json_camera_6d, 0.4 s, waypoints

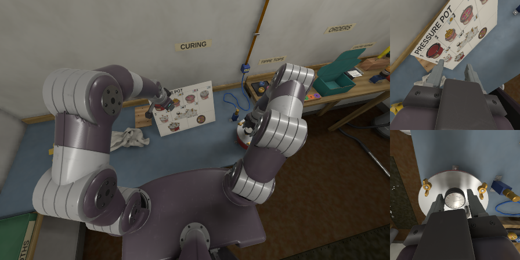R 318 2 865, 0 50 86, -47 -76 44, 57. L -139 -131 732, 7 5 100, 77 63 -9, 53. Base. Camera 890, 0 -50 -87
{"right": {"position": [0.318, 0.002, 0.865], "rotation": [-0.884, 0.404, -0.233, -0.467, -0.764, 0.445], "gripper": 0.057}, "left": {"position": [-0.139, -0.131, 0.732], "rotation": [0.631, -0.775, -0.003, 0.772, 0.629, -0.090], "gripper": 0.053}, "base": [0.000, 0.000, 0.000]}

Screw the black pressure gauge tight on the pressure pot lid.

{"right": {"position": [0.319, 0.003, 0.864], "rotation": [-0.881, 0.410, -0.236, -0.473, -0.763, 0.441], "gripper": 0.017}, "left": {"position": [-0.139, -0.131, 0.732], "rotation": [0.631, -0.776, -0.004, 0.772, 0.629, -0.090], "gripper": 0.053}, "base": [0.000, 0.000, 0.000]}
